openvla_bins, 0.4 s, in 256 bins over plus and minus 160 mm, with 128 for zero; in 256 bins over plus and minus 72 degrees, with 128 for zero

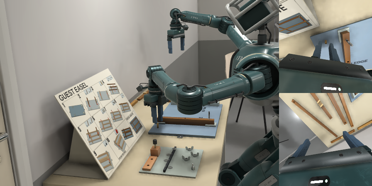R 219 -255 1962, 7 96 26, -66 24 -71, 110. L 80 116 1458, 6 96 26, 74 -22 64, 24. Base. Camera 1323, -6 -96 -26

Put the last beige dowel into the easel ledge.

128 128 128 128 128 128 255 129 139 131 128 128 128 56 128 128 128
